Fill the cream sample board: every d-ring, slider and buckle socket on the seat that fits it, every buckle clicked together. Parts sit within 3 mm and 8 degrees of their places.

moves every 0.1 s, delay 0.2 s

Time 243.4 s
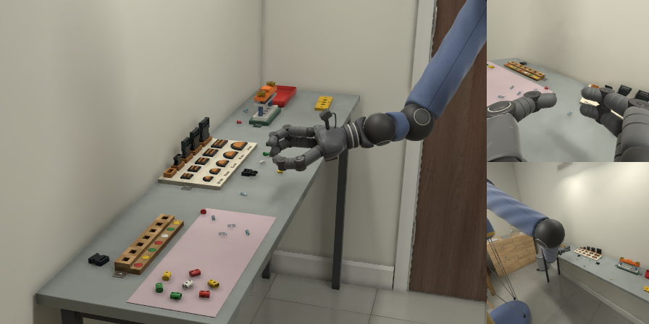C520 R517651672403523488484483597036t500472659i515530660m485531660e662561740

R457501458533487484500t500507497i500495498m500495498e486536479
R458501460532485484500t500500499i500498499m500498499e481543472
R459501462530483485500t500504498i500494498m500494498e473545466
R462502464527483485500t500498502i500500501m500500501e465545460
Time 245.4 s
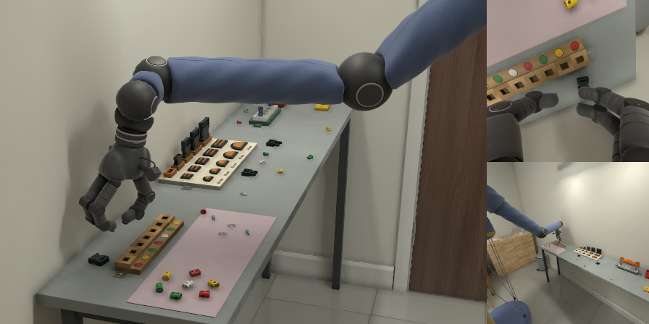C520 R437662597482598500437488423030t500473659i515525660m485525660e566595630

R490507492502492496500
R498507499501498499500
R501503501
R501499501500500501500
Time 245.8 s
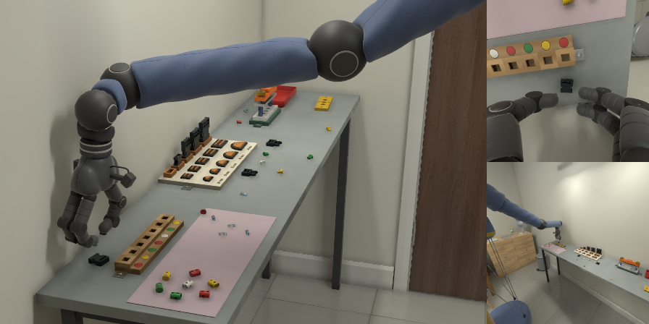C520 R429665590493600502453499412030t500473659i515525660m485525660e550576618

hold
hold
R502499499
hold
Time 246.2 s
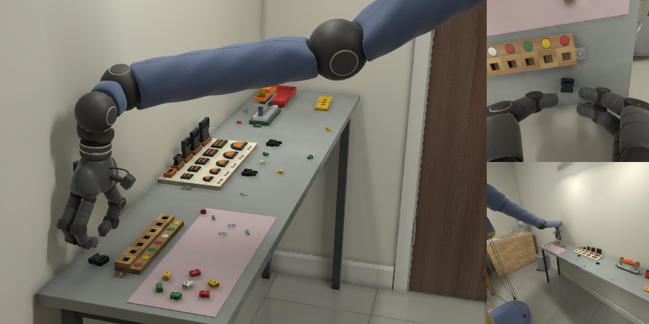C520 R429666591493600502453498412030t500473659i515525660m485525660e550576618

R503499499
hold
R503498500
hold
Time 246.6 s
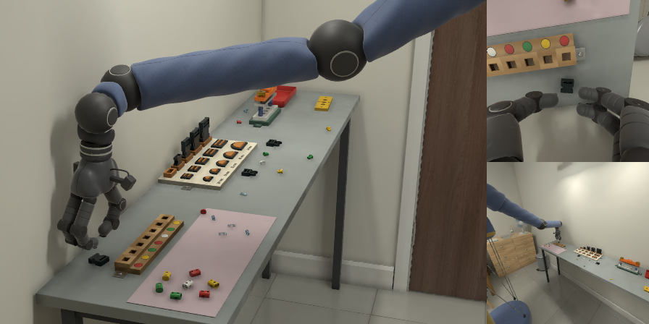C520 R429666591493600502453498412030t500473659i515525660m485525660e550576618

hold
R502503498
R503509498
R504516498
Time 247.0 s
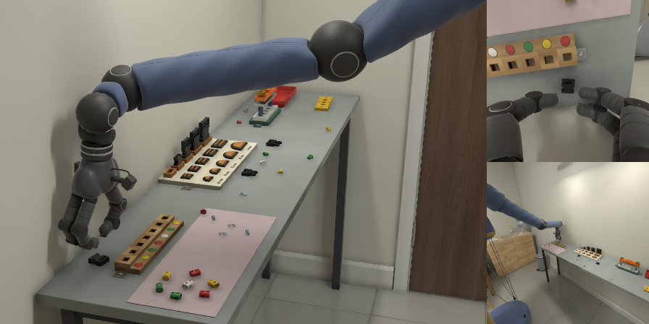C520 R429666591493600502453498412030t500473659i515525660m485525660e551577618

R504519499500501501500
R503516499
R502510499
R502503499
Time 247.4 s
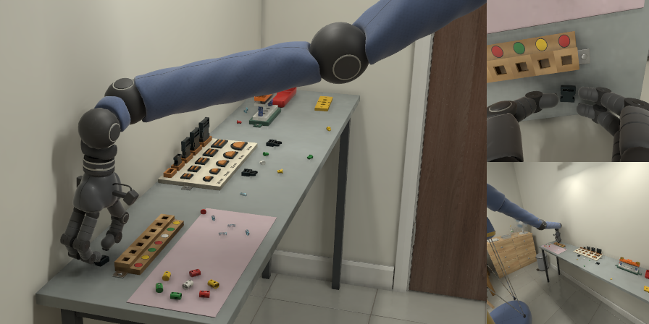C520 R430675591493600502452498412030t500473659i515525660m485525660e551577618

hold
hold
R502498499t500505500i500496500m500496500
Ri500495500m500495500
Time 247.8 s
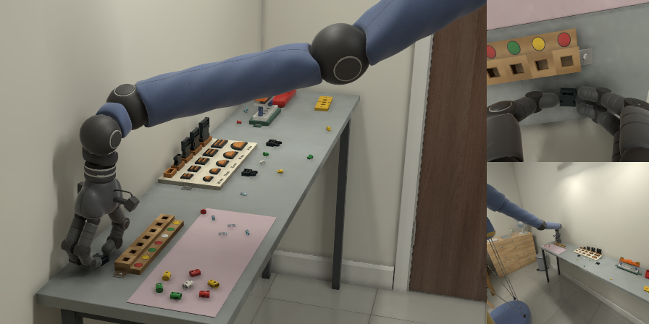C520 R430677591492600502452498412030t500473659i515525660m485525660e551578618

Rt500505500i500495500m500495500
Rt500498500i500499500m500495500
Rt500500499i500499499m500499499
Rt500502498i500498498m500498498
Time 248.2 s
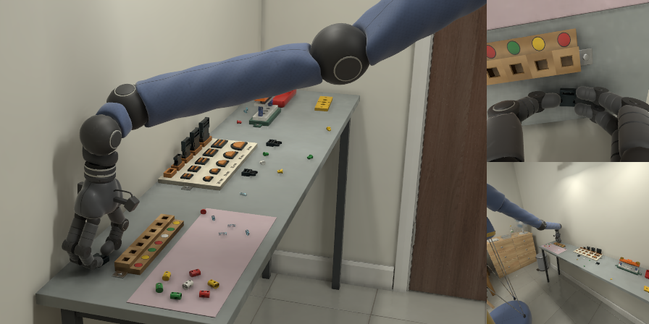C520 R430677591492600502452498412023t500477659i515522660m485522661e552578618

Ri500498499m500500499
R502497499t500503499m500499500
Ri500498500m500499500
R502497499
R502496499t500503499i500497499m500498499
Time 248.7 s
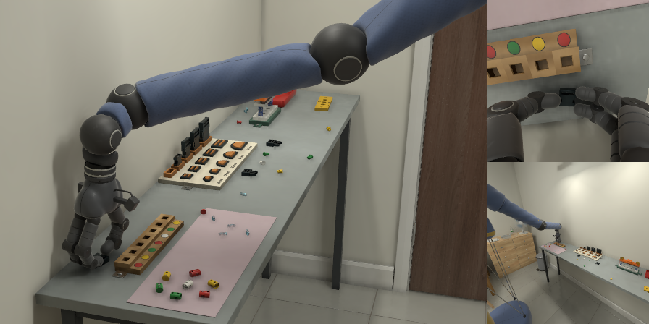C520 R430676591492600502452498412022t500477658i515521659m485521660e552578618

R502493499m500497499
R502490499t500504499i500497499
R502482499i500496499m500496499
R503475499t500505498
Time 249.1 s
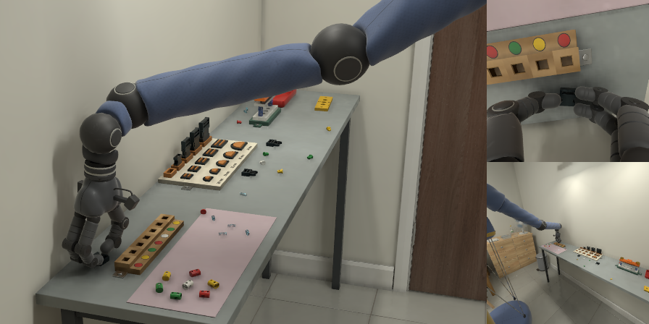C520 R430675591492600502452498412021t500477658i515521660m485521660e552578618

R508473497t500506497i500495498m500495498
R515473494
R522470491500500499500
R526467490
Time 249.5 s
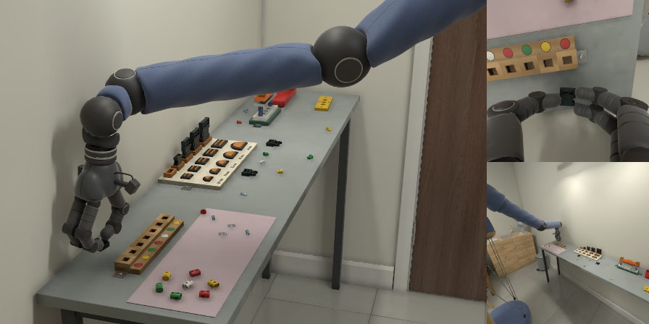C520 R431666590492600502452498412020t500478659i515520660m485520660e553580619

R526470490e511514469
R523474490e513515455
R519479491e512511456
R514486493e508507471
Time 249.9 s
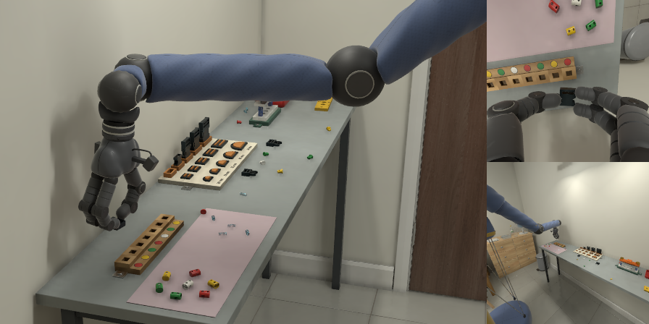C520 R441654587491600501452497412020t500478659i515520660m485520660e560589610

R509491497e503503488
Re498499501
hold
R501498498501500500500
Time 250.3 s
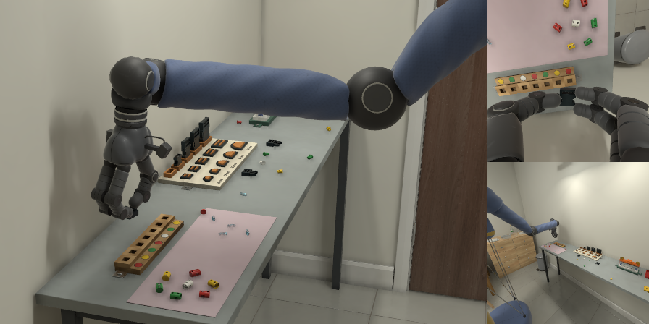C520 R447648586492600501452497412020t500478659i515520660m485520660e566594594

hold
R502497498
hold
hold
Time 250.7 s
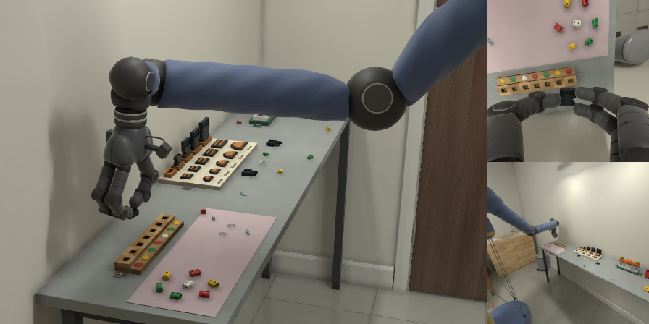C520 R447648586493600502452498412020t500478659i515520660m485520660e566594594

R502496499
hold
R501497498
hold
